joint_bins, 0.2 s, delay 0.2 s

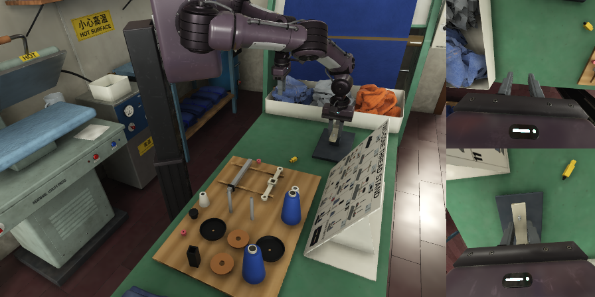R joints 79 2 -121 48 -59 12 88, 570 -69 107, 0 0 -100, -82 58 0, 25. L joints 77 49 -95 107 -78 -13 -68, 428 198 202, 1 0 -100, -58 -81 -1, 32. Torso joints 919. Base. Camera 48 -995 756, 6 82 -57, 99 -13 -9

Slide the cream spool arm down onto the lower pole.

128 128 128 127 128 128 128 0 128 128 128 128 128 128 128 75 128 128 128 128
